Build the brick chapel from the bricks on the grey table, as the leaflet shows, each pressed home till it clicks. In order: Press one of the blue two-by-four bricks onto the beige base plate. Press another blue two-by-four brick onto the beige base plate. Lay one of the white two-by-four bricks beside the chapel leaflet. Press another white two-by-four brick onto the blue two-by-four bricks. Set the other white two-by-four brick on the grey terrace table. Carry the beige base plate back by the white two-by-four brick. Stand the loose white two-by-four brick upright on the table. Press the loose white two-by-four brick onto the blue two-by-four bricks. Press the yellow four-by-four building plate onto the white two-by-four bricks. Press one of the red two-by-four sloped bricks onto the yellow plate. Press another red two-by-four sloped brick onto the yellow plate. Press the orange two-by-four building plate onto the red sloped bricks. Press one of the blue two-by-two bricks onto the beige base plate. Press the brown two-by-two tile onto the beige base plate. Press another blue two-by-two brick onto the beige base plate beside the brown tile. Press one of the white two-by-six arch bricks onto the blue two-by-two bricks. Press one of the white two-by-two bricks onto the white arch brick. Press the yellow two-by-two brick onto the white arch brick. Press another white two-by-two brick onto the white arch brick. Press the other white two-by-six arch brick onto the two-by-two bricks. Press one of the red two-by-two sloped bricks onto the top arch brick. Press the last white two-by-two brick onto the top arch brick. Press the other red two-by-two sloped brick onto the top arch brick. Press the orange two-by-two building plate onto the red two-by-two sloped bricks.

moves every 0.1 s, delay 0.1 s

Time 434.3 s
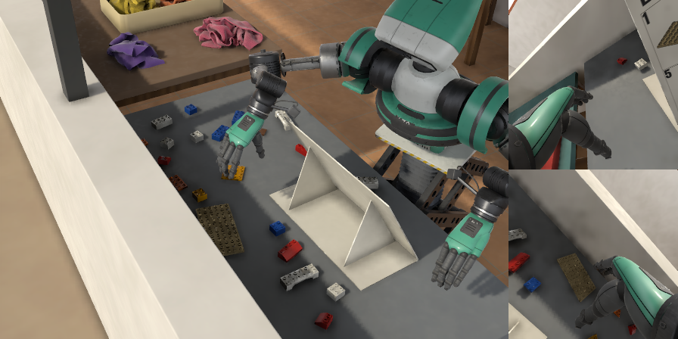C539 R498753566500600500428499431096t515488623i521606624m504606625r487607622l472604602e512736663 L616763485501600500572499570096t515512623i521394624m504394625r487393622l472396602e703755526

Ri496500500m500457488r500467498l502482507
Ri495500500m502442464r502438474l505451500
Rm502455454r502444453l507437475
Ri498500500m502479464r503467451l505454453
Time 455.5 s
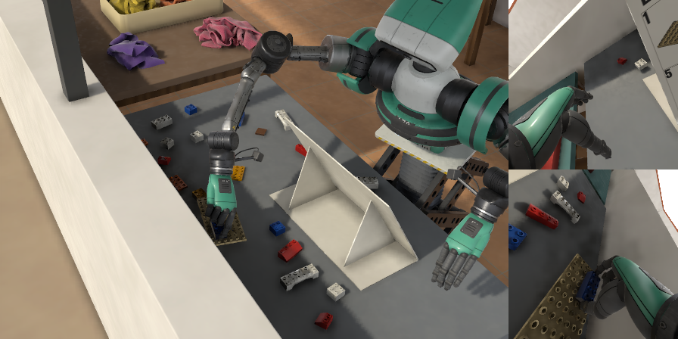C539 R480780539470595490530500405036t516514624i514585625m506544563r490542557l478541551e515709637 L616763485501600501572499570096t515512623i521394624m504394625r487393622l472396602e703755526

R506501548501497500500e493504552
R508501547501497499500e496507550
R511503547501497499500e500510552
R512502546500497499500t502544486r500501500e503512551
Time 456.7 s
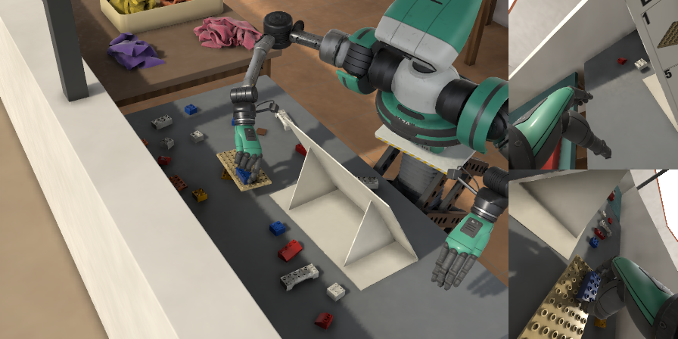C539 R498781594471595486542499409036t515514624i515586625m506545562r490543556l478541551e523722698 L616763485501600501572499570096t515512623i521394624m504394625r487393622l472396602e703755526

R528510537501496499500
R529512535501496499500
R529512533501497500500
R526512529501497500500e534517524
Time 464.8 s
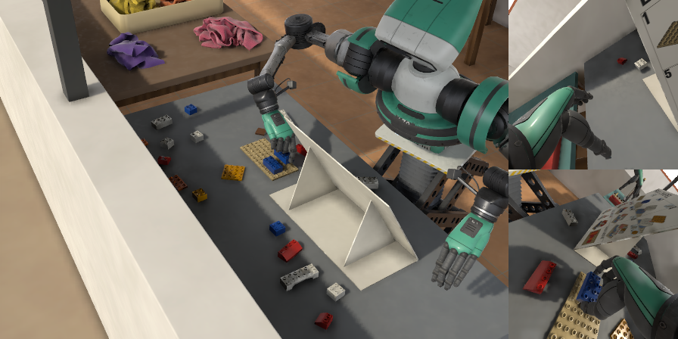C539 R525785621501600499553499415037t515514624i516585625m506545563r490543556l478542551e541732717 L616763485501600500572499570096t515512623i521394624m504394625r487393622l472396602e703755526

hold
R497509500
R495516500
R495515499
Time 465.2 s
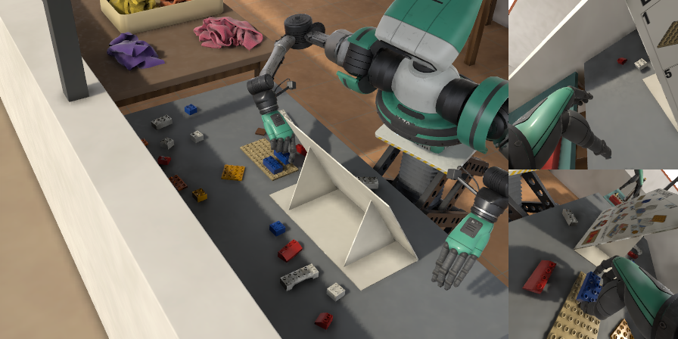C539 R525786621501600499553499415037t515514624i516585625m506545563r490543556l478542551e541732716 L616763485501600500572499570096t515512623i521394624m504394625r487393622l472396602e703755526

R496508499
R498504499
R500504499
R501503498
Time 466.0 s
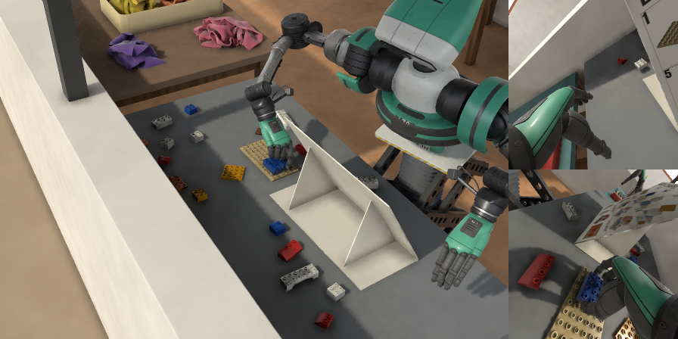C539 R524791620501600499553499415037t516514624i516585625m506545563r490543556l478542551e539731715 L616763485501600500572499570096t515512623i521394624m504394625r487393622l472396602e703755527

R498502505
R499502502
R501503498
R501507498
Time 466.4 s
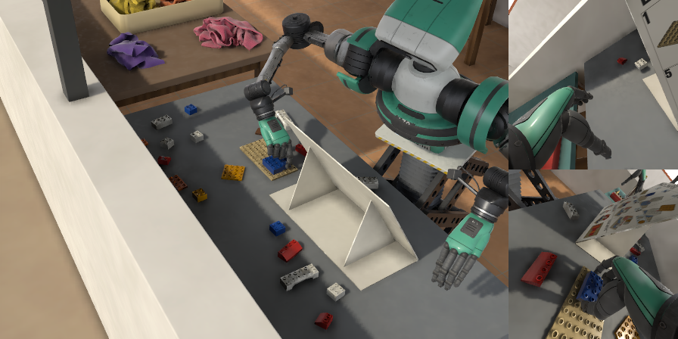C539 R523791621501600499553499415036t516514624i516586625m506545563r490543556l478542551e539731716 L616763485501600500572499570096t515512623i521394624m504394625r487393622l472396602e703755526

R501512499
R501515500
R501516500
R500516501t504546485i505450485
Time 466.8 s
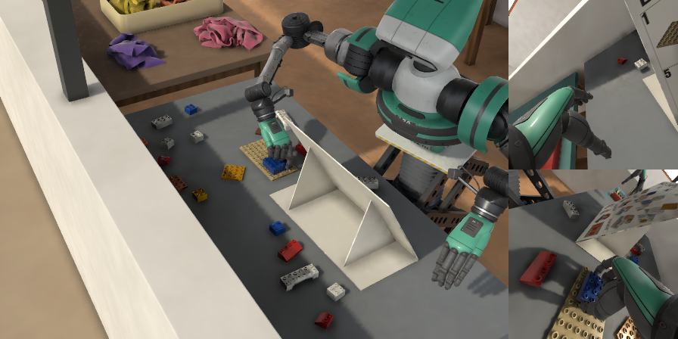C539 R523792620500600499553499415037t516513624i516585624m506545563r490543556l478542551e539731715 L616762485501600500572499570096t515512623i521394624m504394625r487393622l472396602e703755527

hold
hold
hold
R500508501t503536491i504461492
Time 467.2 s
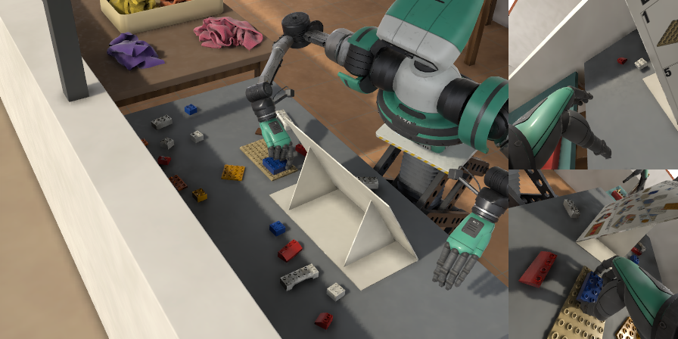C539 R523792620499600500553501415037t516513624i515585624m506545563r490543556l478542551e538730715 L617763485501600500572499570096t515512623i521394624m504394625r487393622l472396602e703755527

R499503501t501513499i501486500
R499502500t500499500i500501500
Rt500499500
R500502501t500499500i500502500
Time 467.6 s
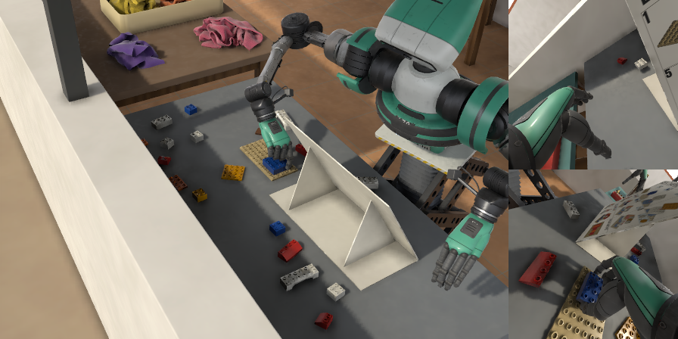C539 R523792620500600500553500415039t516512624i516586625m506545563r490543556l478542551e539731715 L616763485501600501572499570096t515512623i521394624m504394625r487393622l472396602e703755526

Rt500498500i500502500
Rt500494500i500504500m500499502r500499501l500499501
R500502500t500490500i500506500m500499505r500497503
Rt499491500i500503501m500498507r500498506l500498505
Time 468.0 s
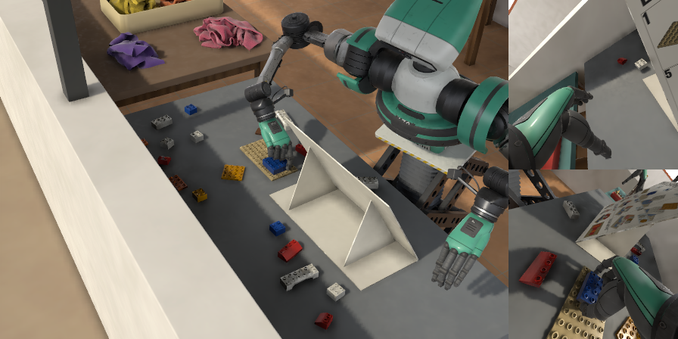C539 R523792620500600499553499415042t516510624i515589625m506545563r490542556l478541551e539731715 L616763485501600500572499570096t515512623i521394624m504394625r487393622l472396602e703755526

R500500500t499497500i500499501m500499507
R500494500t500502500i500496500m500500506
R500488500t500504500i500496500m500500505r500500505l501500505
R501484499t500509500i500492500
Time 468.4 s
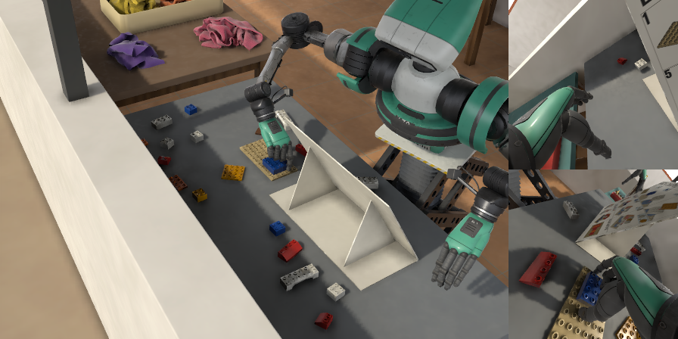C539 R523791620501600499553499415049t515503624i515590625m506543571r490540562l478539556e539731715 L616763485501600500572499570096t515512623i521394624m504394625r487393622l472396602e703755526

R502485498501500501500t500513500i500488500l501500503
R502490498t500513500i500487500
Rt500507500i500492500
Rt501510499i501490499m500500499r500500499l500500499
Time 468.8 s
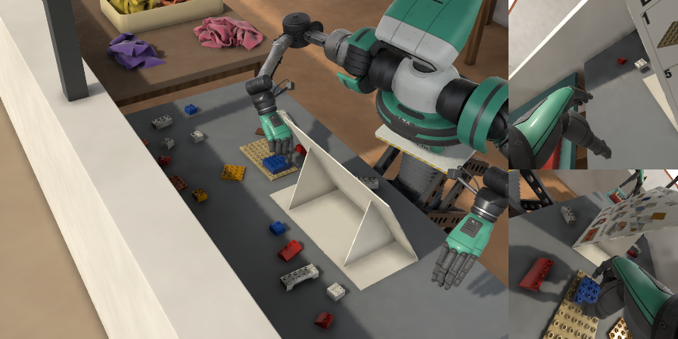C539 R524785620500600500553500415031t515515624i515579625m506543574r490540566l479539559e539730715 L616763485501600500572499570096t515512623i521394624m504394625r487393622l472396602e703755526

Rt500498500i500499500m500501500r500501500l500499500
Rt500502500i500496500r500500501
Rt499501501i499499501r500500501l500500501
hold
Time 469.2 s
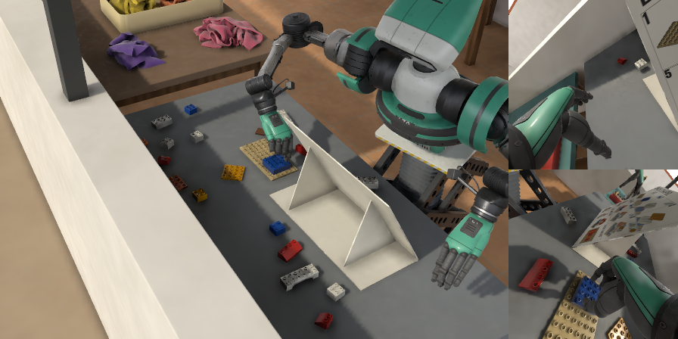C539 R524785620500600500553500415025t515519624i516573625m506544574r490540566l479539559e539730715 L616763485501600500572499570096t515512623i521394624m504394625r487393622l472396602e703755526

Rt500501500
Rt501513498i501486497m500500498r500500498l500500498
Rt501500500i500501500m499500500r500500499l501500500
R500503500t500498500i500504500
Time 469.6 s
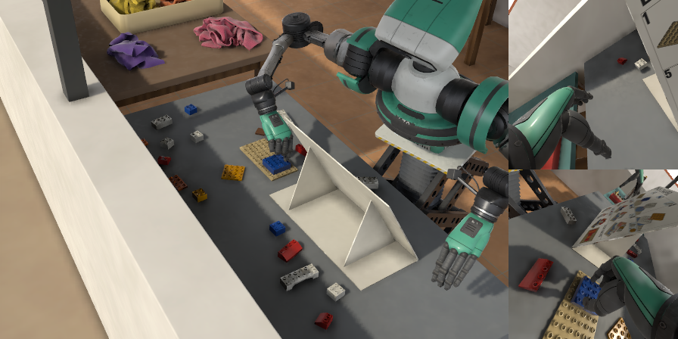C539 R524785620500600500553500415018t515523624i515568625m507544574r490540566l478539560e539730715 L616763485501600500572499570096t515512623i521394624m504394625r487393622l472396602e703755526

R500506500m500500501r500500501l500500501
R500511500
R500514501
R500514501
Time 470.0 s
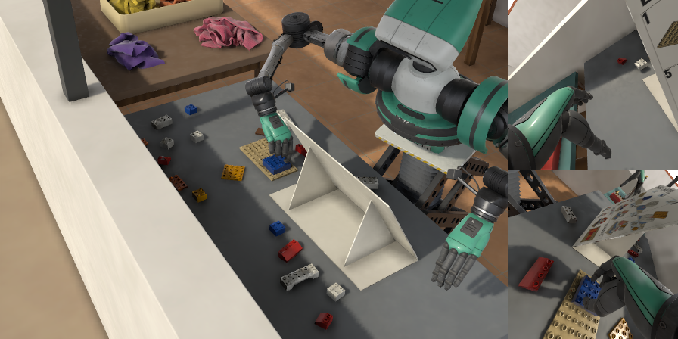C539 R524787620500600500553500415022t515521624i515572625m506544574r490540566l479539560e539730715 L616763485501600500572499570096t515512623i521394624m504394625r487393622l472396602e703755526

R500517501
R499517500503500501500i500498500
R499517499506500502500t502508500i501491499m500500498r500500498l501500499
R499516500t502516498i502483496m500500497r500500497l501500497
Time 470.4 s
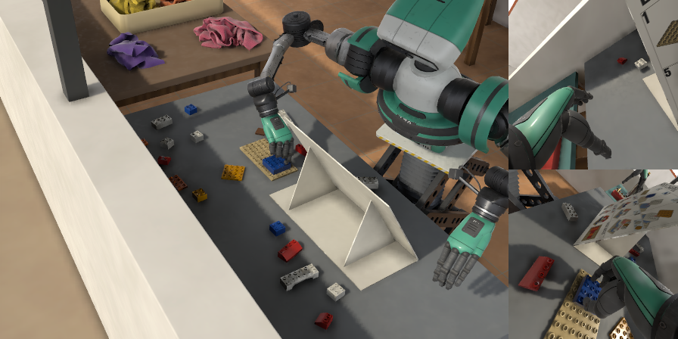C539 R524788620497600502553504415022t514521623i515572625m506544574r490540566l478539560e538729715 L617763485500600500572499570096t515512623i521394624m504394625r487393622l472396602e703755527

Rt503527494i503476493m500500497
R497516504498500497500t502525494i502479494m500500497r500500497l501500497e504506502
R497514504496500496500t501513497i501488497m500500497r500500497l501500497
R497513504497500497500t500507498i501495499m500500497
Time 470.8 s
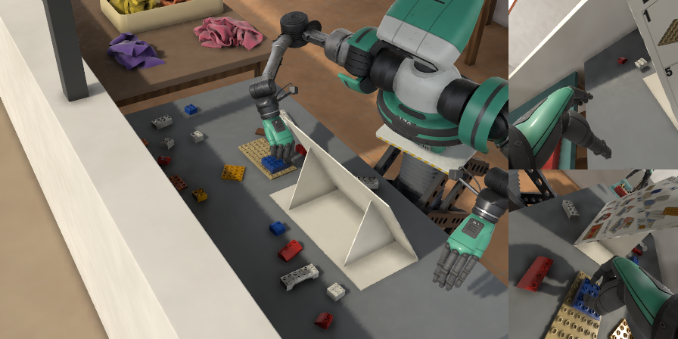C539 R524788619497600504553505415011t516527623i516563623m506544571r490540563l479539557e537730714 L617763485501600501572499570096t515512623i521394624m504394625r487393622l472396602e703755526

Rt500503499i500498500m500500497r500500497l500500498
Rt500499501i500500501m500500497r500500497l500500498
R498513503t499497501i499502501m500500497l500501498
R498512503t499496502i499504502r499501499l500501499
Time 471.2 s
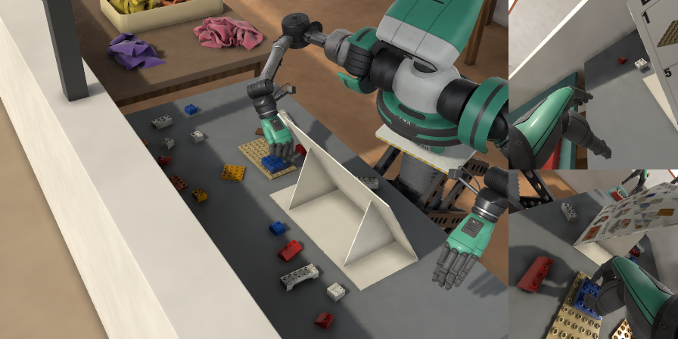C539 R524788619499600501553501415011t516528622i516564623m507544567r491540560l479539554e538731715 L616763485501600500572499570096t515512623i521394624m504394625r487393622l472396602e703755526

R499509501500500500500t499495501i499505501m500500501r499502501l500501501
R500506500t499494502i499506502m500500503r500501502l500500502
R500504500t499496501m500500504r500500503l500500503
R500502500i499503502m500500504r500500503
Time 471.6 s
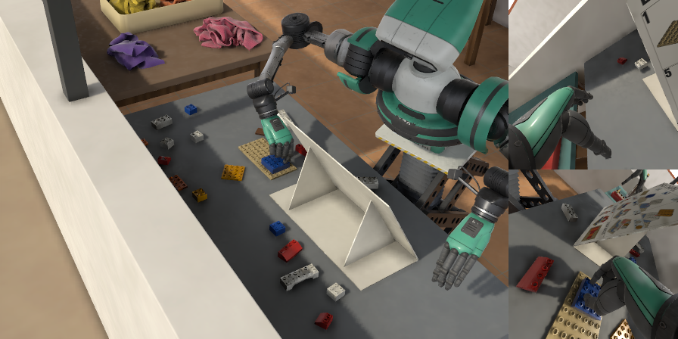C539 R524788619499600501553501415012t516527623i516565624m507544567r490541560l479540554e538731715 L616763485501600500572499570096t515512623i521394624m504394625r487393622l472396602e703755526

R500501500t500496501i500505501l500500502
R500499500m500500502r500500502
R500496501m500500502l501499501
R501494501t500498500i500503500m500500502r500500502l500500502
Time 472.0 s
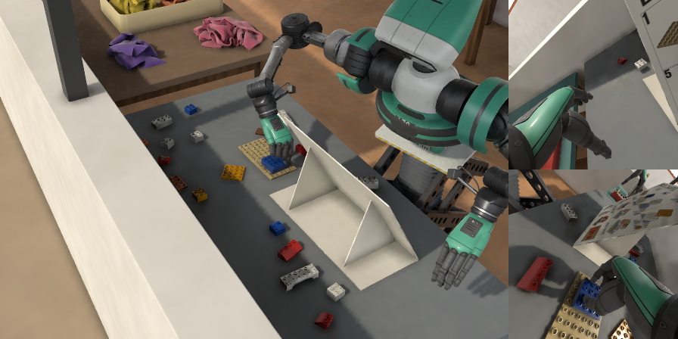C539 R524788619499600501553501415018t515524624i516569625m507544571r490541563l478540557e538731715 L616763485501600500572499570096t515512623i521394624m504394625r487393622l472396602e703755526

R501496500m500500503r500500502
Rr500500502l500500502
hold
hold
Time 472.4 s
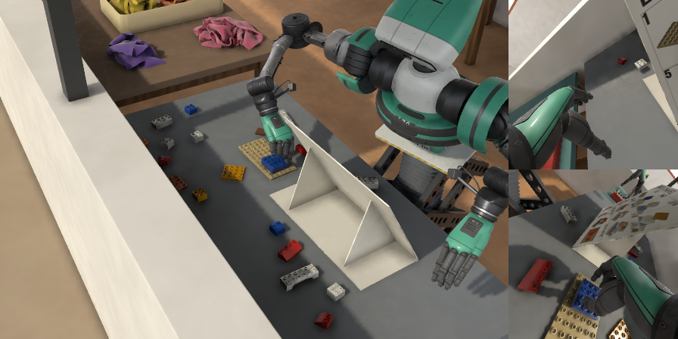C539 R524786619499600501553501415021t515522624i516572625m507544573r490541565l478540559e539731715 L616762485501600500572499570096t515512623i521394624m504394625r487393622l472396602e703755526

R500490500
R500478500t500496500i500503500
R501464500500499500500 L500500500
R502454499500498500500t500497500
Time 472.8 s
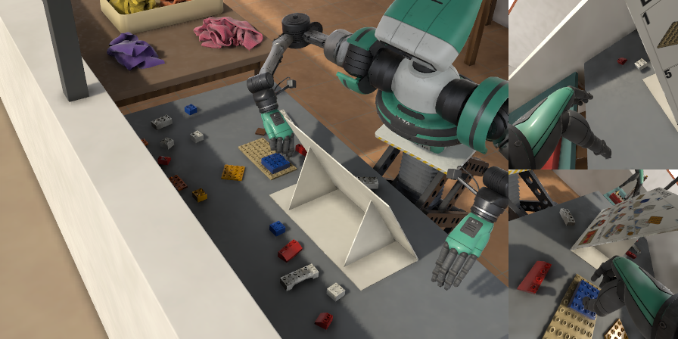C539 R524781619499600501553501415022t515521624i516573625m507544574r490541565l478539559e539731715 L616763485501600500572499570096t515512623i521394624m504394625r487393622l472396602e703755526

R505445498500493500500
R510442496500487500500
R519448493501478499500
R526458491501470499500
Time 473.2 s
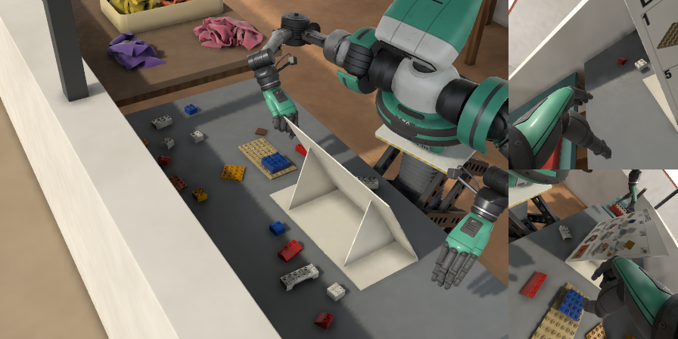C539 R527760618498600500561501421026t515519624i515575625m507544574r490541565l478539559e536728713 L616762485501600500572499570096t515512623i521394624m504394625r487393622l472396602e703754526

R529470490500465499500
R530481489500464499500
R531489489500464499500e479477466
R530492489500465499500e481476465
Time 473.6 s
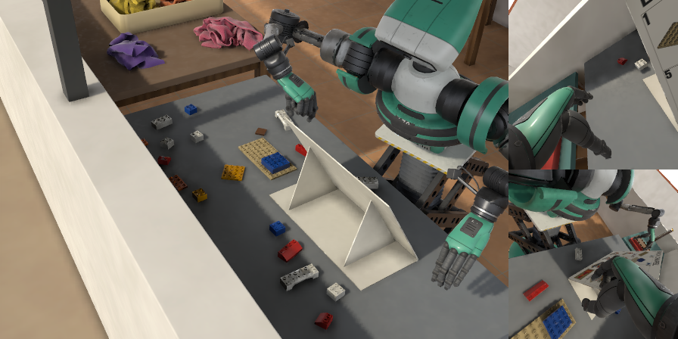C539 R538746614499600500590501456026t515518624i515575625m507544574r490541565l478539559e525720701 L616762485501600500572499570096t515512623i521394624m504394625r487393622l472396602e703754526

R530495490500465499500e483476462
R530498490500465499500e485478459
R530499489500465499500
R530501489500465499500
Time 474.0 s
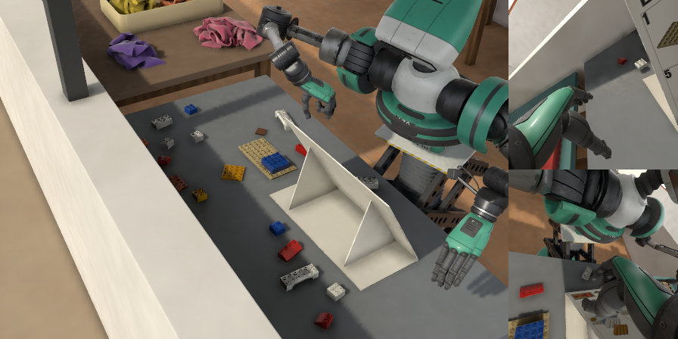C539 R551743610499600500600501505026t515518624i515575625m507544574r490541565l478539559e518710686 L616762485501600500572499570096t515512623i521394624m504394625r487393622l472396602e703755526

R530503490500465499500
R530504490500465499500
R530506489500465500500
R530508489500465500500
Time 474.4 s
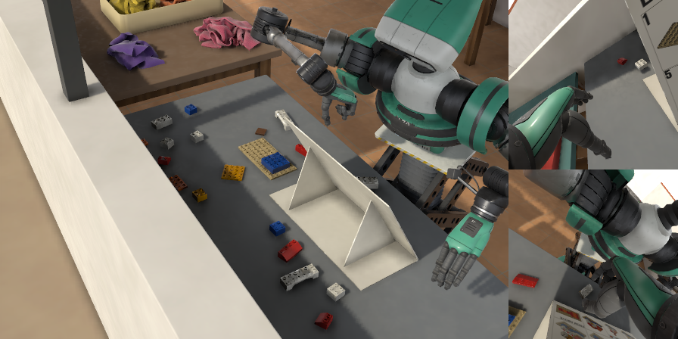C539 R563744606500600500585500552026t515518624i515575625m507544574r490541565l478539559e514703666 L616762485501600500572499570096t515512623i521394624m504394625r487393622l472396602e703755526

R530510489500465499500e507490444
R530513490500465499500
R530519490500465500500
R530528490500466500500
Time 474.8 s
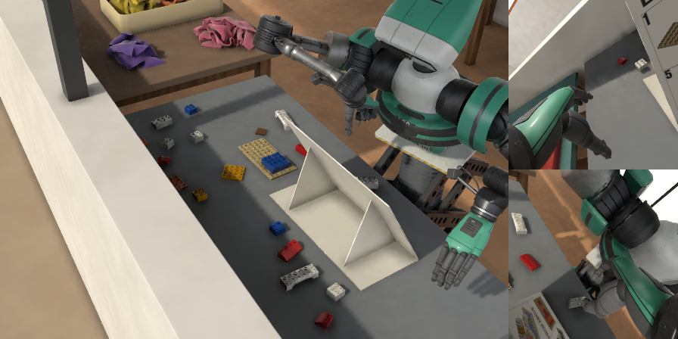C539 R575748601500600500549500587026t515518624i515575625m507544574r490541565l478539559e517699643 L616762485501600500572499570096t515512623i521394624m504394625r487393622l472396602e703754526

R526541491500470500500
R520553493500476500500
R512556496500485499500e511521470
R506552499500493499500
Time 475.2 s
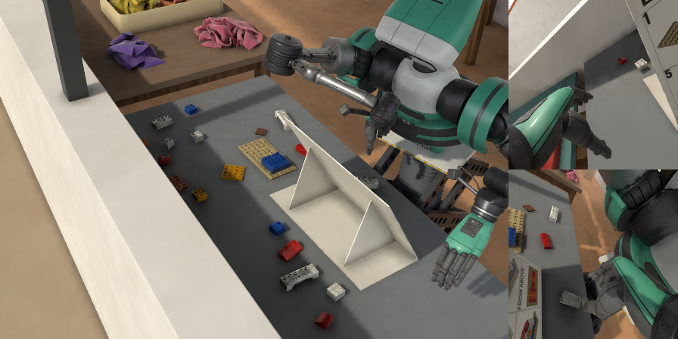C539 R586763597499600501508499600026t515518624i515575625m507544574r490541565l478539559e524705621 L616762485501600500572499570096t515512623i521394624m504394625r487393622l472396602e703754526

R502542501
R501532501
R500521500499500500500
R500512500
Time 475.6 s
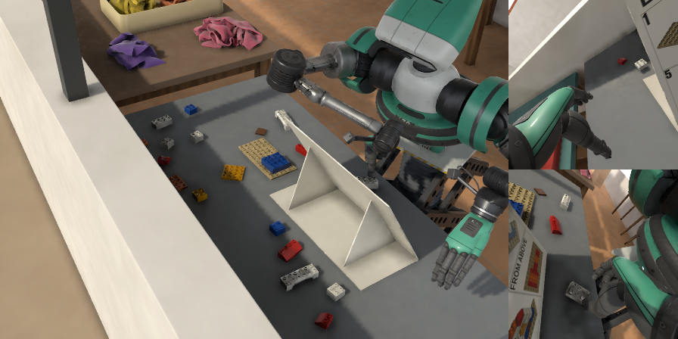C539 R588781597500600501502499600026t515518624i515575625m507544574r490541565l478539559e525712615 L616762485501600500572499570096t515512623i521394624m504394625r487393622l472396602e703754526

R500506500
R500502500
hold
hold
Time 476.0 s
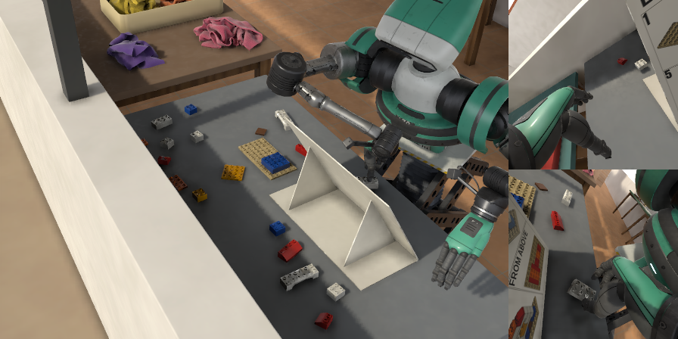C539 R588784597500600501502499600026t515518624i515575625m507544574r490541565l478539559e526714615 L616762485501600500572499570096t515512623i521394624m504394625r487393622l472396602e703754526

hold
R500509501
R500517502
R501520501500499500500
R500517500t500503500i500498500
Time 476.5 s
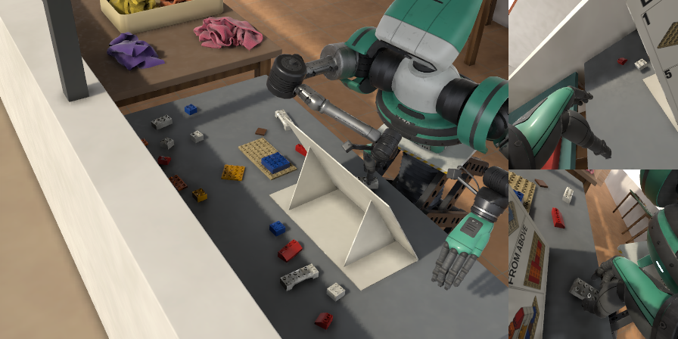C539 R588789597500600501502499600026t515518624i515575625m507544574r490541565l478539559e525715614 L616762485501600500572499570096t515512623i521394624m504394625r487393622l472396602e703754526

R500513500t500505500i500496500
R500508501t500505500
Rt500504500i500496500
Rt500504500i500497500
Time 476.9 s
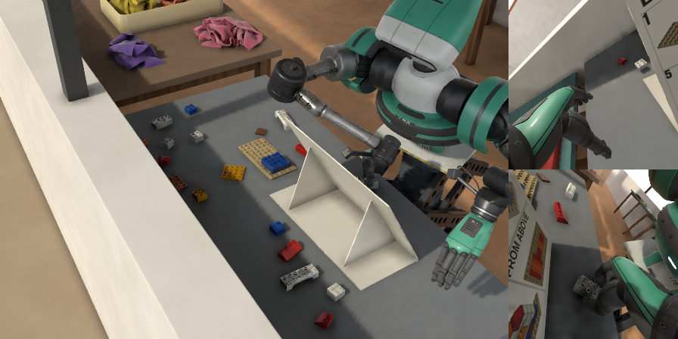C539 R588793597500600501501499600020t515523624i516572625m507544574r490541565l478539559e526718613 L616762485501600500572499570096t515512623i521394624m504394625r487393622l472396602e703754526

R500501500i500497500
Rt500504500i500497500
Rt500506499i500494499
Rt502524493i503477493m500500498r500500498l501500498
Rt504538483i506463483m500500497r500500497
Rt505543478i507459478m500500497l501500497
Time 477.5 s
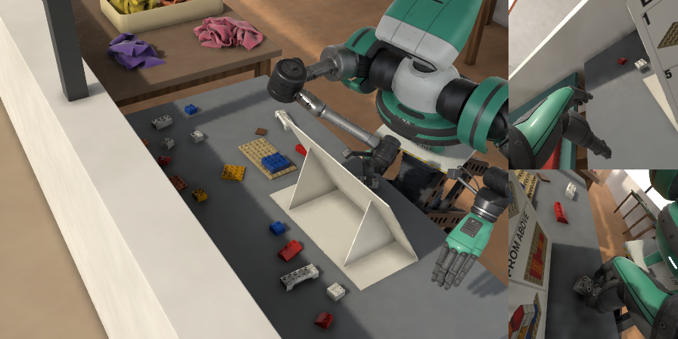C539 R588793597500600500501500600014t515527624i516568625m507544573r490541565l479539558e526718613 L616762485501600500572499570096t515512623i521394624m504394625r487393622l472396602e703754526

R500499500t506543478i508457478m500500497r500500497
R500491501500501500500i508457477m500500497r500500497l501500498
R499482503499503500500m500500497l500500498
R493475512500511500500t505541479m500500497r500500497l500500498
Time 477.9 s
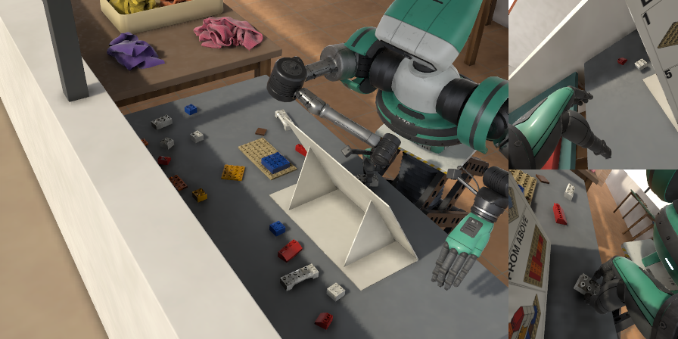C539 R588791597500600500502500600012t515530624i515569625m507544569r490540561l479539556e526717614 L616762485501600500572499570096t515512623i521394624m504394625r487393622l472396602e703754526

R486474522500521500500
R480479530500530500500t505540479m500500497r500501497l500501498
R476486534500535500500
R474490532501537500500m500500497l500501498
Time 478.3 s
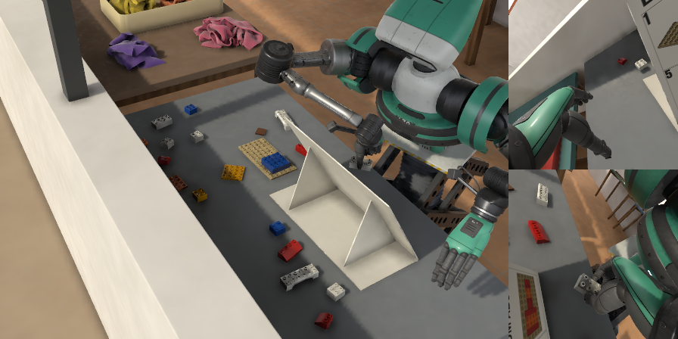C539 R582781607500600499533501594012t515530624i515569625m507544566r490541558l479540553e517712629 L616762485501600501572499570096t515512623i521394624m504394625r487393622l472396602e703754526

R473493528501538499500m500501498r499501498
R472495524501538499500
R471496522501538500500m500501499l500501499
R470496518501537500500
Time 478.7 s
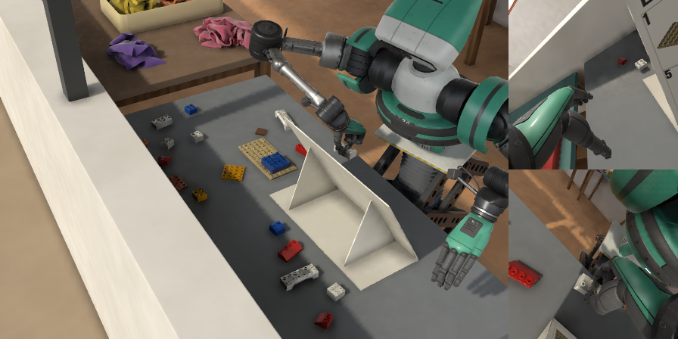C539 R570778618501600500577499564012t515530623i515569625m507545563r490542556l478541552e512714664 L616762485501600501572499570096t515512623i521394624m504394625r487393622l472396602e703754526

R469497514501537500500
R468498510501537500500
R467498507500537500500
R466498503500537501500
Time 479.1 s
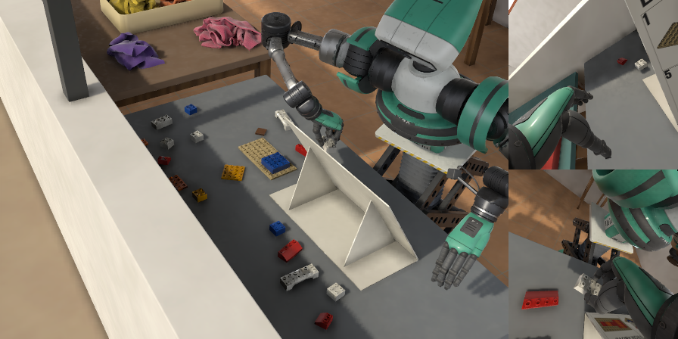C539 R557777623502600500599498516012t515530623i515569625m507545563r490542556l478542551e521721694 L616762485501600501572499570096t515512623i521394624m504394625r487393622l472396602e703754526

R465499500500538501500
R464500496500537500500e524513525
R463500493500537500500e520513518
R462501489500537500500
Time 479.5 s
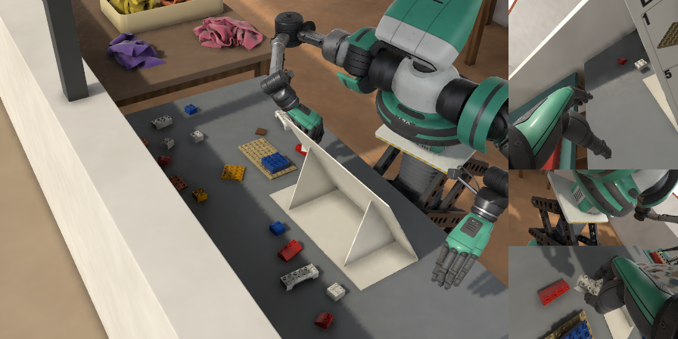C539 R543776623502600499593498463012t515530623i515569625m507545563r490542556l478542551e532727709 L616762485501600500572499570096t515512623i521394624m504394625r487393622l472396602e703754526

R462502486500537501500
R465505486500533501500
R470507486500528501500
R479511489500519501500
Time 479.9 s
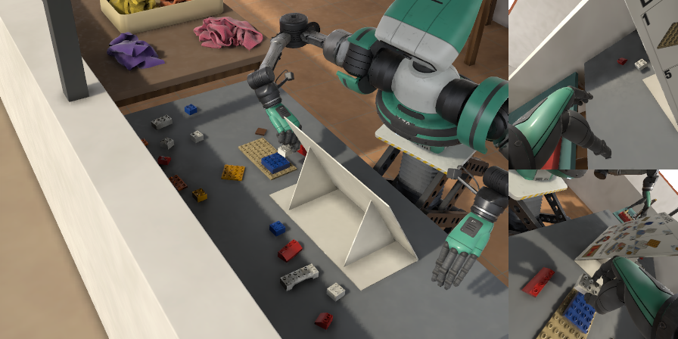C539 R528777618501600498564498424012t515530623i515569625m507545563r490542556l478542551e536729713 L616762485501600500572499570096t515512623i521394624m504394625r487393622l472396602e703754526

R488513492500512501500
R495512496
R498508499
R500504500
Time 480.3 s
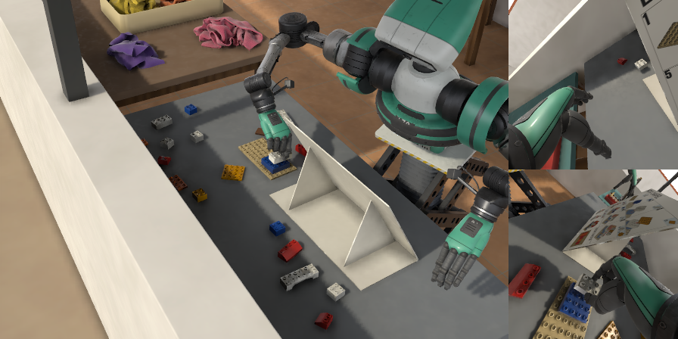C539 R523781615500600498552498415012t515530623i515569625m507545563r490542556l478542551e536729713 L616762485501600500572499570096t515512623i521394624m504394625r487393622l472396602e703754526

R501502500500500500500
hold
hold
R498504503499498500500t504540480i509455476r500501500
R497508505
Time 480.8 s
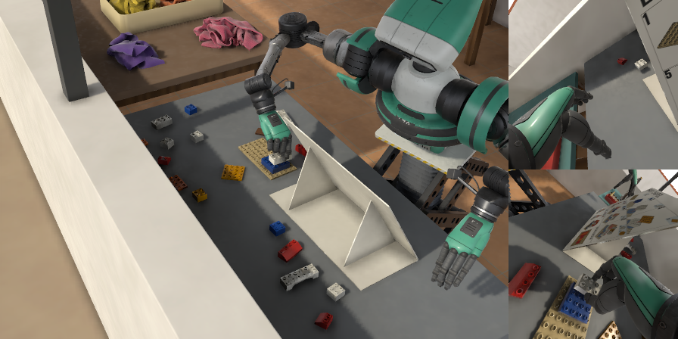C539 R523782615500600498552498414012t515530623i515569625m507545563r490542556l478542551e536729713 L616762485501600500572499570096t515512623i521394624m504394625r487393622l472396602e703754526

R498510505499498500500
R499509502500499500500
R500507500
R500506500
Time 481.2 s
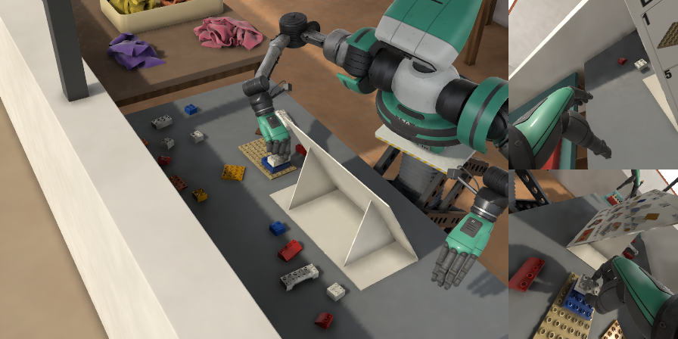C539 R522785616500600497554497416012t514530623i515569625m507545563r490543556l478542551e536729713 L616762485501600500572499570096t515512623i521394624m504394625r487393622l472396602e703754526

R499504501
R498503502
R498503500
R499503497
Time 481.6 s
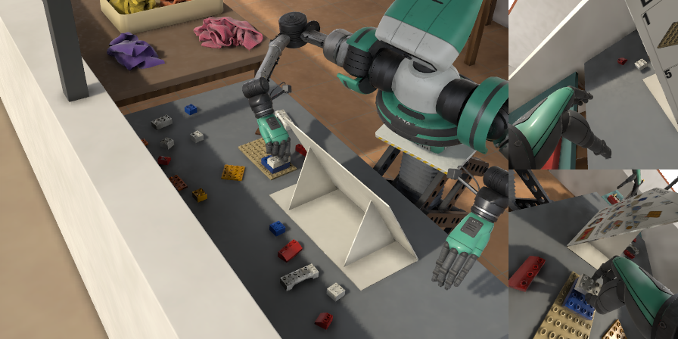C539 R522786616500600497554498416012t514530623i515570625m507545563r490543556l478542551e536729713 L616762485501600500572499570096t515512623i521394624m504394625r487393622l472396602e703754526

R501502497
R504502499 L500501500
R504503503
R502503505
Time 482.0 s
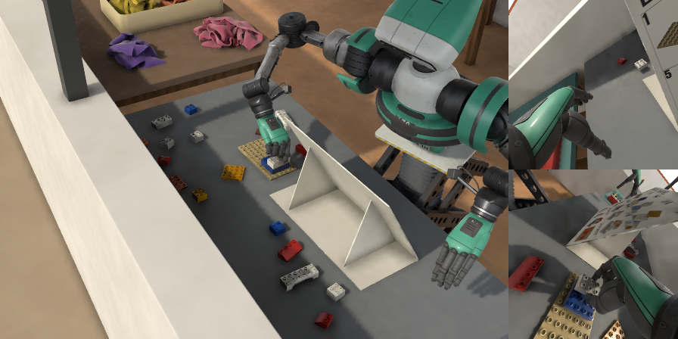C539 R522786616500600497554498416012t513530623i515570625m507545563r490543556l478542551e536729713 L616762485501600500572499570096t515512623i521394624m504394625r487393622l472396602e703755526

R497503504
R494503501t508539480
R496503499
R501504498
